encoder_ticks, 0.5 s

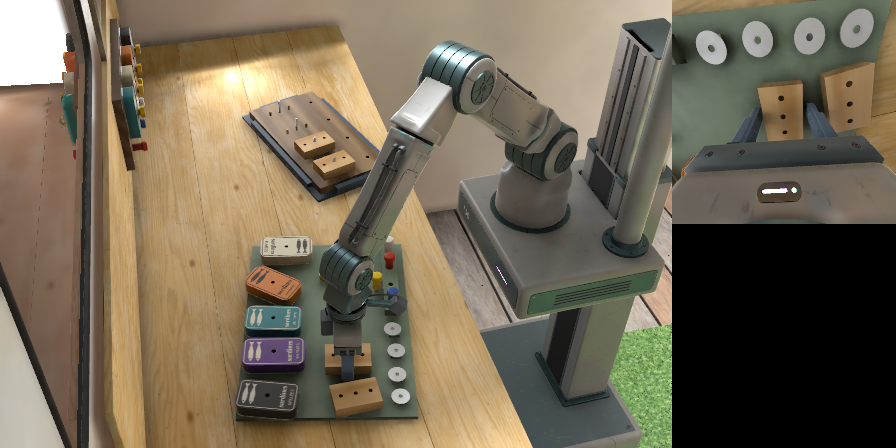R joints -27 40 3 98 -4 42 46, 532 267 25, 0 0 -100, 22 97 0, 64. Torso joints 489. Base. Camera 767 1180 1174, -17 -73 -66, -97 24 -1
1735,2501,2088,3168,2005,2522,2569,64,489,0,0,2048

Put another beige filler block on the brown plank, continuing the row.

1734,2499,2086,3172,2004,2515,2571,48,489,0,0,2048
